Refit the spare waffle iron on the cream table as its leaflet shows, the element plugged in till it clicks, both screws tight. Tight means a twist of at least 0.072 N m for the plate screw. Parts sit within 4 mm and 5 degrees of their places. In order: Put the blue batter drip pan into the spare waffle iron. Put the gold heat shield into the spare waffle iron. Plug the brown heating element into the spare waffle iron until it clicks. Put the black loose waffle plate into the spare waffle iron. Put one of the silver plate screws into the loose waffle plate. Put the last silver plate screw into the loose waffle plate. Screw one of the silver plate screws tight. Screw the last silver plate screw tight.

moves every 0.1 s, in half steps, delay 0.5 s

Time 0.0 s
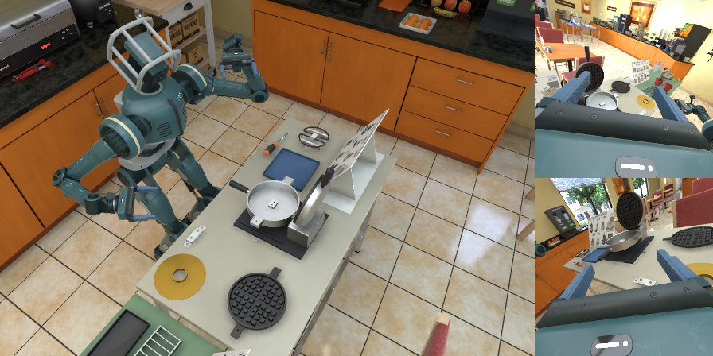C547 R398789487599506510510512401110e293808533 L473718583519507402402499480110e490783651

hold
R500496500 L500496500
R500488500e500488500 L500488500e500488500
R500474500e500472500 L500476500e500476500
R500464500e500462500 L500464500e500464500
R500454500e500458498 L500454500e502452500
R500448500e499456496 L500448500e504446499
R500452500e500458498 L500452500e502452500
R500460500e500460500 L500458500e500460500
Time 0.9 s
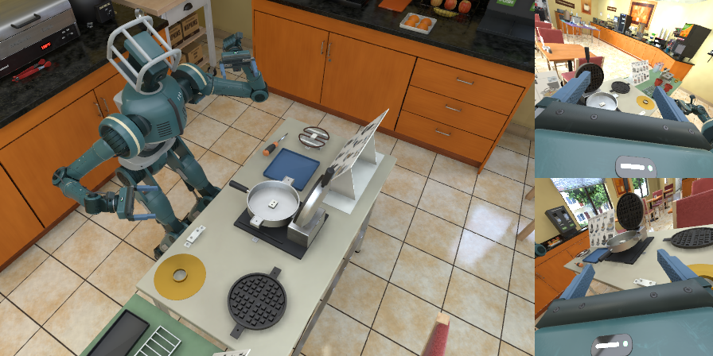C547 R398787487599506510510512401110e293807532 L473716583519507402402499480110e490782651

R500462500e500460500 L500462500e500462500
R500462500e500462502 L500464500e500464500
R500460500e500462500 L500462500e500462500
R500464500e500462502 L500462500e500464500
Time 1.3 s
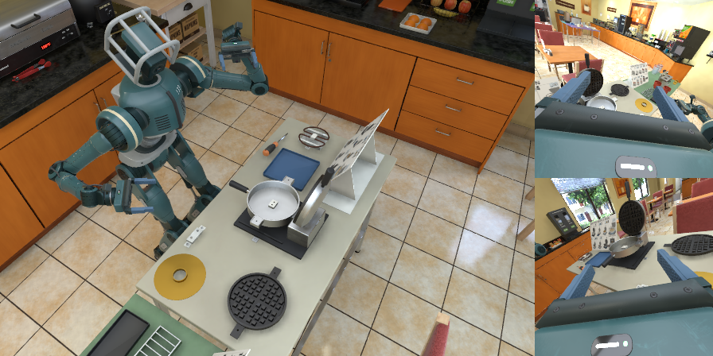C547 R398776487599506510510512401110e293798532 L473705583519507402402499480110e490771651

R500460500e500460500 L500460500e500460500
R500460500e500460500 L500460500e500460500
R500462500e500462500 L500462500e500462500
R500464500e500462502 L500464500e500464500
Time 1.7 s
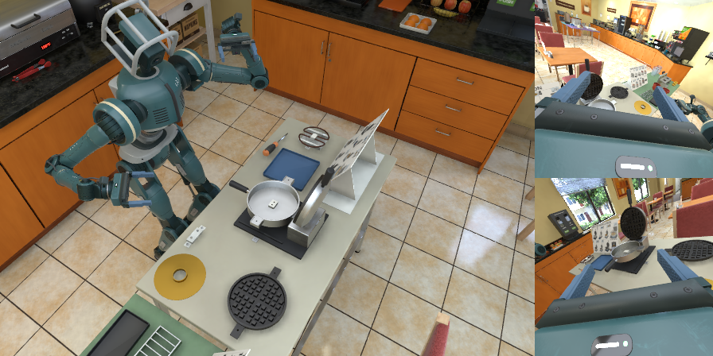C547 R398768487599506510510512401110e293789532 L473697583519507402402499480110e490763651

R500462500e500460500 L500462500e500462500
R500462500e500460500 L500460500e500460500
R500468500e503464504 L500468500e498468502
R500480500e503472506 L500480500e496482503
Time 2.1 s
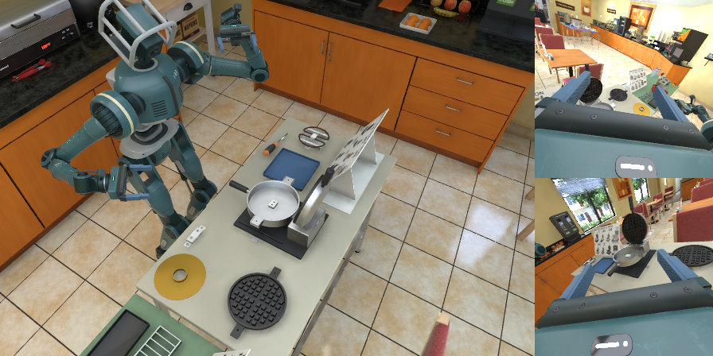C547 R398759487599506510510512401110e293780532 L473688583519507402402499480110e490754651

R500492500e501486504
R500498500
hold
hold
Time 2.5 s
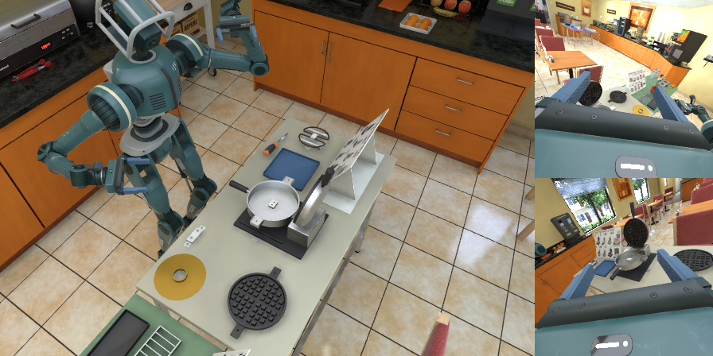C547 R398751487599506510510512401110e293772532 L473680583519507402402499480110e490745651

hold
B502500500
B511502500
B526504501
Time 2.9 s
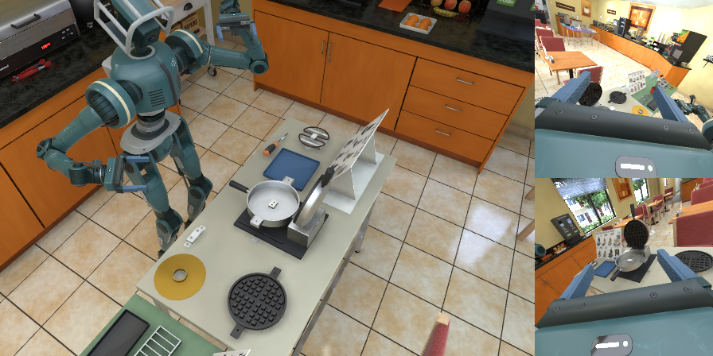C547 R398749487599506510509512401110e293768533 L473678583519507402402499480110e490743651

B539505501
B542505501
B535505500
B519503500
hold
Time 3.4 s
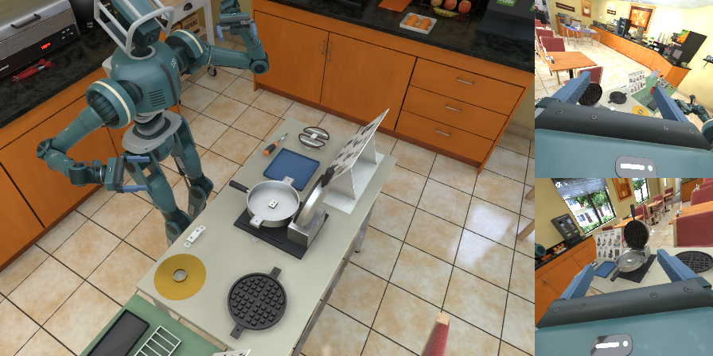C547 R399749486599506510510511401110e295768532 L474678583519507402402499480110e491743650

hold
hold
hold
hold
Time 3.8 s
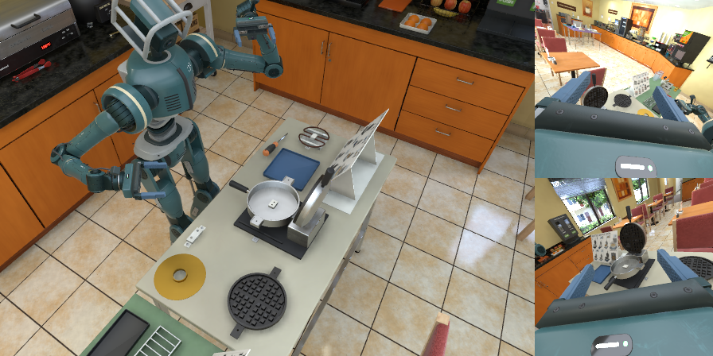C547 R416749479599507511510512401110e310768525 L491678576520508402402499480110e506743644

hold
L496502499500502498460
L486520484499518494460
L473540467497536492460
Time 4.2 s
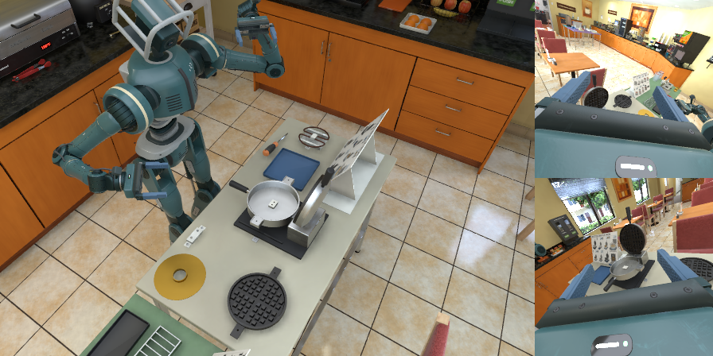C547 R416749479599506511510512401110e311768525 L490678576520507402402499480110e507743644

L466554456489552491460
L470562456475556495460e431634436
L504562467459538511460e395652437
L542562478449514529460e364648447
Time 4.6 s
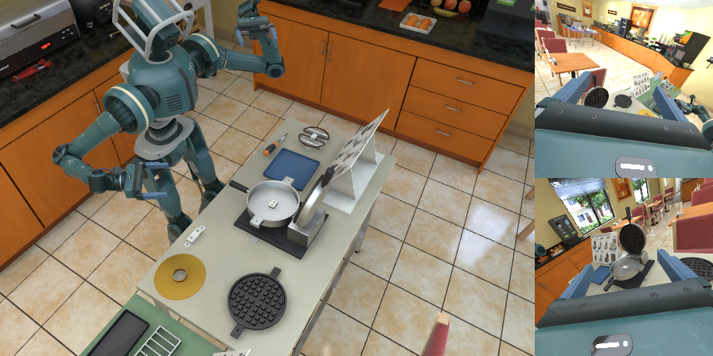C547 R416749479599506511510512401110e311768525 L491678576519507402402500481105e507743644

L573570490456490534500e359620468
L595580498472470534500e373584486
L598590505490458532500e394556504
L592598510502456530500e411540512
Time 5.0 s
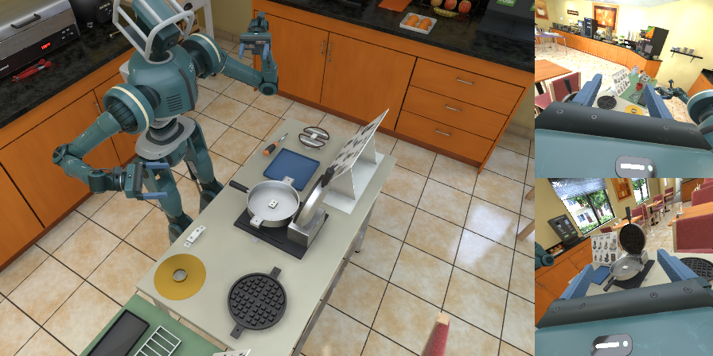C547 R416749479599506511510512401110e311768525 L484689567484497401401505516070e498765634

L585606515510458527500e421530516
L577612518515458524500e427522516
L566616524521460521500e432516519
L554620529525464521500e438512520
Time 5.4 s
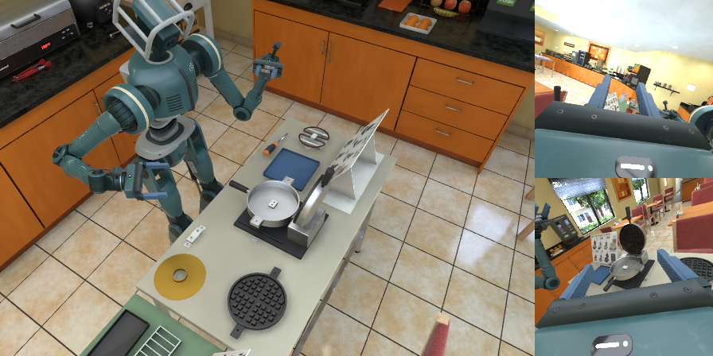C547 R416749479599506511510512401110e311768524 L499704565493463407402487513041e470791626

L543624537531466520500e440510520
L534626544535468518500e442506522
L525626549537472517500e446502521
L515626552539474517500
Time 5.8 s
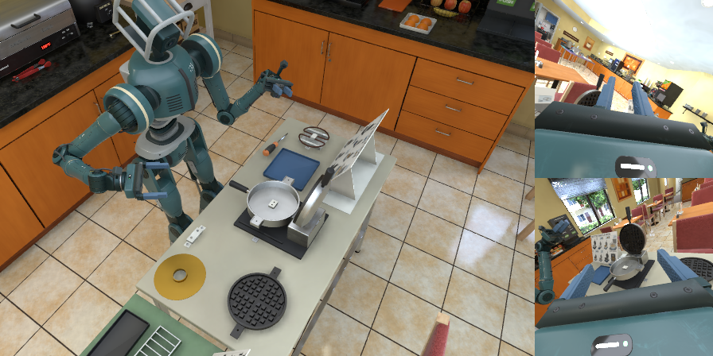C547 R416749479599506511510512401110e311768525 L518727568530470410408467480030e451799629

L506624558541476517500
L498622563543480519500
L489618568543482519500
L479614571545484518500
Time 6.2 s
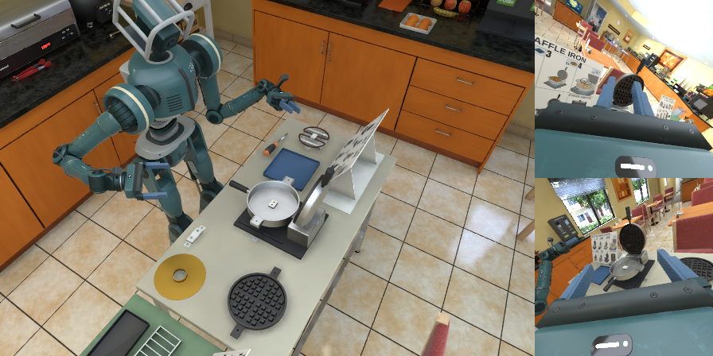C547 R416749479599506511510512401110e311768525 L528754575556496417422463449030e438801634

L471608574545488518500
L468604577545490518500
L478596561536492515500
L493588537526496513500
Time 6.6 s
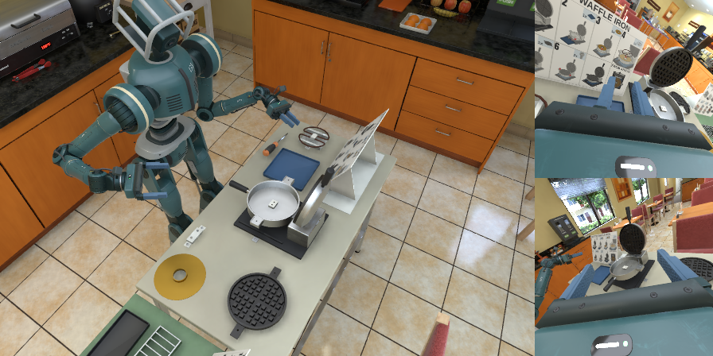C547 R416749479599506511510512401110e311768525 L530782588568528432438472426030e426800639

L508574513515498506500
L516556496
L511532492
hold
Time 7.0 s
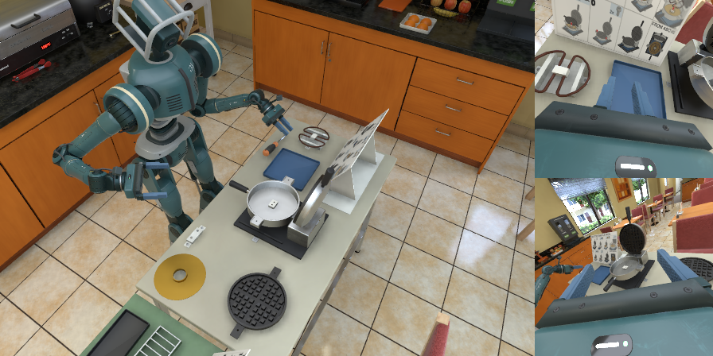C547 R416749479599506511510512401110e311768525 L524806604568556454449492415030e416798644

hold
hold
hold
hold
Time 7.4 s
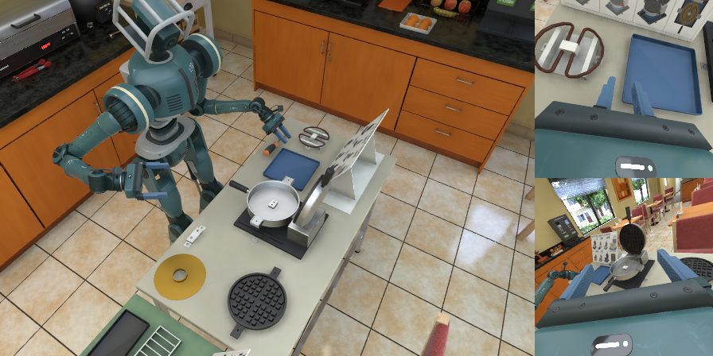C547 R416749479599506511510512401110e311768525 L525823608566565463451500413030e416798645

L501496496
L505490489497504496500
L508482481495510491500e504502503
L509476475492512487500
L510466466490514485500
L509458459487518481500
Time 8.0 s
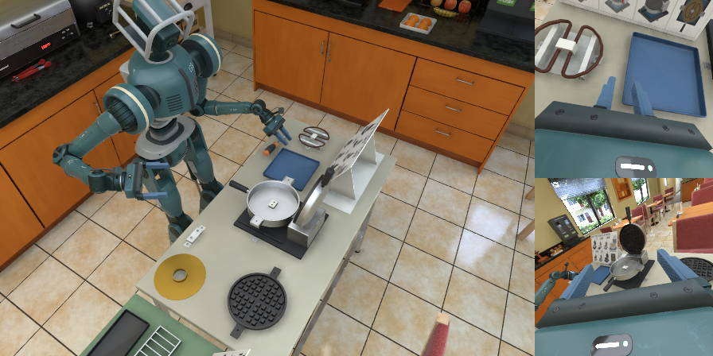C547 R416749479599506511510512401110e311768525 L525824608566565463451500413030e416798644

L510450454485520478500
L508442453482520474500
L506434451480520472500e518496526
L502430453478520473500e518496528
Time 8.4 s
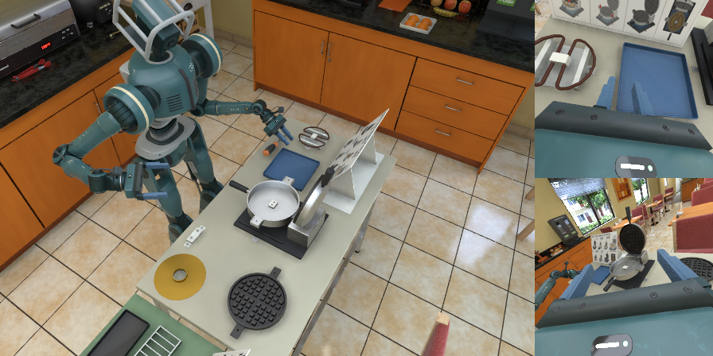C547 R416749479599506511510512401110e311768525 L527819603568558455445500417030e417798645

L498426456476518471500e523494533
L497424462474516471500e523492537
L496424470474512473500e525490539
L497426478475508477500e528488543
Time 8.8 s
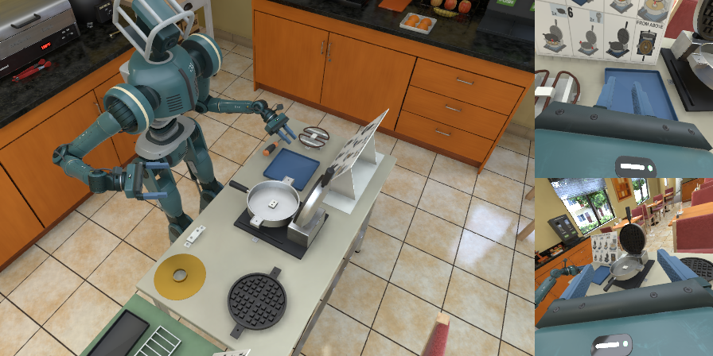C547 R416749479599506511510512401110e311768525 L529808593569540439433502425030e421798650

L498432486473504481500e530486542
L501442494474500485500e530484542
L506454503477496491500e530482542
L511466509481492496500e532480540
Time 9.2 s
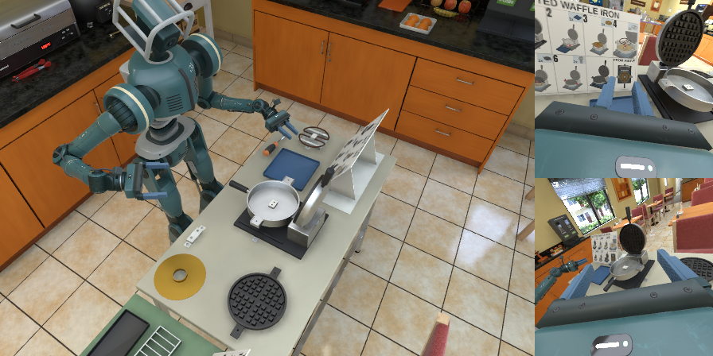C547 R416749479599506511510512401110e311768525 L529791584566513426425504434030e425797657

L514482514484488502500e531478538
L518498518489486510500e529478535
L523516521496484517500e531476534
L521530521501482520500e530474532
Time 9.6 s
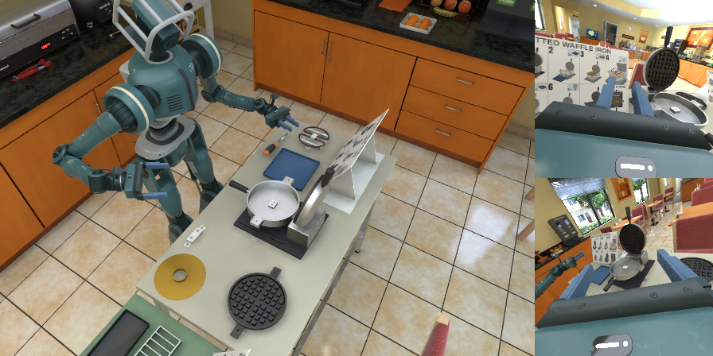C547 R416749479599506511510512401110e311768525 L529777582565490425424502435030e431794666

L519548524507482523500e530472532
L513560524514484526500e528470531
L507570525520486528500e528472529
L501576526522488529500e528472529
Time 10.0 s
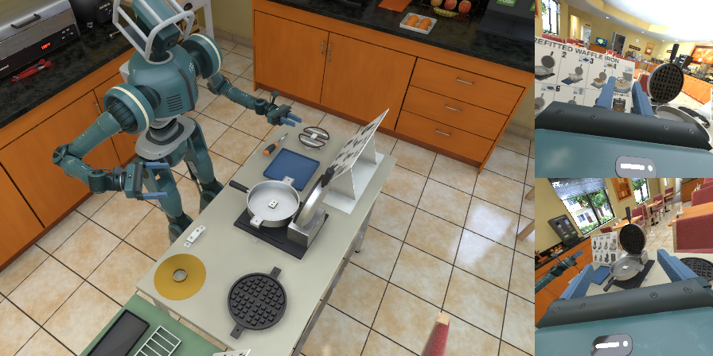C547 R416749479599506511510512401110e311768525 L532774585572485432431492428030e438789675

L495578527524492531500e528470527
L488576528526494531500e525470523
L480574529528496531500e523474519
L476570529528498529500e520476517
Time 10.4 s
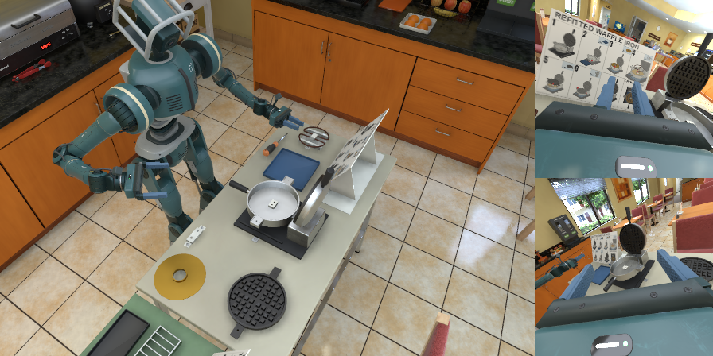C547 R416749479599506511510512401110e311768525 L536786590581504442443486419030e444783681

L476562529526498527500e518478514
L475554527523500523500e516480512
L475546523519502520500e513482510
L477538521516502518500e511486509
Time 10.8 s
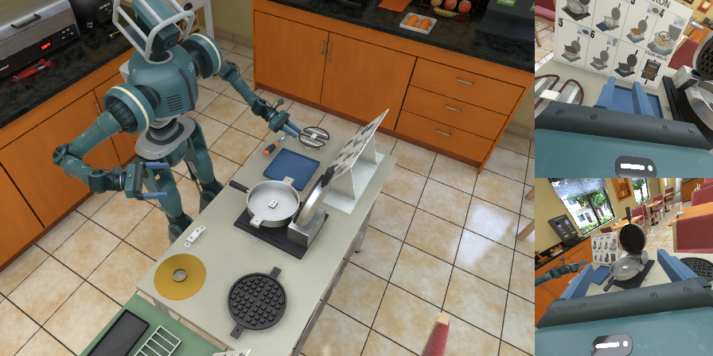C547 R416749479599506511510512401110e311768525 L534803596580533450450490414030e450777687

L482526516512500515500
L487516510509500509500
L495508505
hold
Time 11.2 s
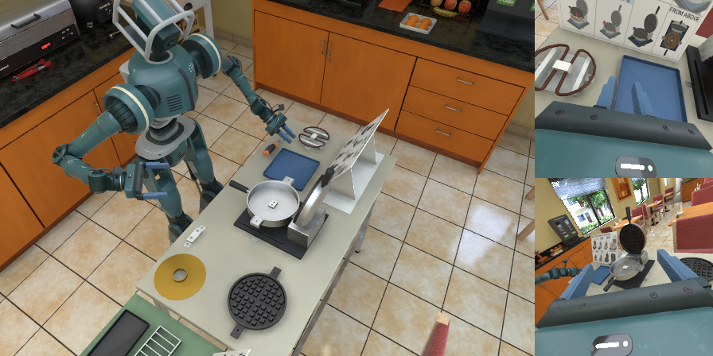C547 R416749479599506511510512401110e311768525 L529816602572556459452497412030e453773690

hold
L504520497500502500500
L507540495
L507546495
